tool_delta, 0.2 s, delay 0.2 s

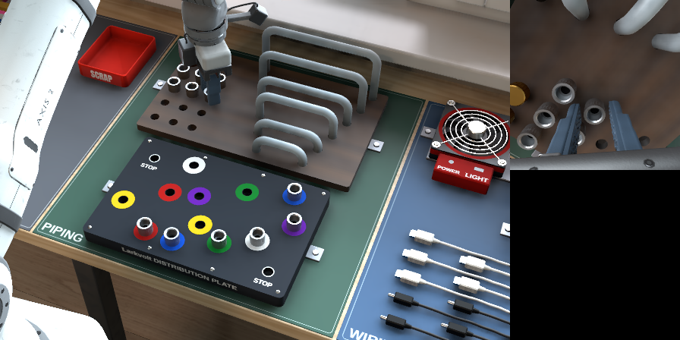R -84 919 1012, 0 100 0, 34 0 -94, 30. Camera 939, -1 74 67, 100 1 0

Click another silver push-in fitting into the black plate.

R500499500500500500470
